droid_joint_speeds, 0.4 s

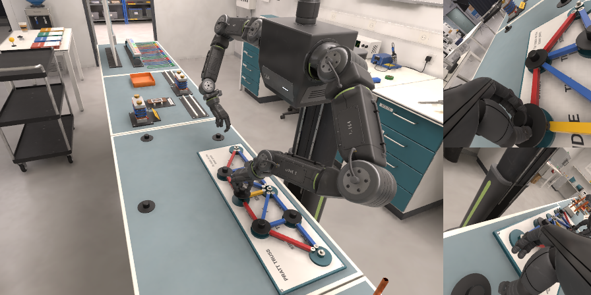R joints 28 89 -87 118 110 -40 -111, 183 -317 79, 0 0 -100, -37 93 0, 43, tips 13 11 105, 20 67 105, 6 68 105, -8 34 56, -18 33 50. L joints 27 57 -87 127 10 -41 37, 274 98 63, -1 -1 -100, -59 81 0, 17, tips 13 -22 104, 20 -51 106, 5 -51 105, -8 -35 47, -18 -35 43. Torso joints 904. Base. Camera 639 757 737, -33 -77 -55, -93 37 3

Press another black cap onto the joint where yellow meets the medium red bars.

[-0.01, -0.18, 0.03, -0.34, -0.07, -0.31, -0.41, 0.46, 0.000, 0.000, 0.000, 0.000, 0.000, 0.000, 0.000, 0.000, 0.000, 0.000, 0.000, 0.000, 0.000, 0.000, 0.000, 0.00, 0.00, 0.00, 0.00, 0.00, 0.00, 0.00, 0.97, 0.000, 0.000, 0.000, 0.000, 0.000, 0.000, 0.000, 0.000, 0.000, 0.000, 0.000, 0.000, 0.000, 0.000, 0.000, 0.000, 0.000, 0.000, 0.000]
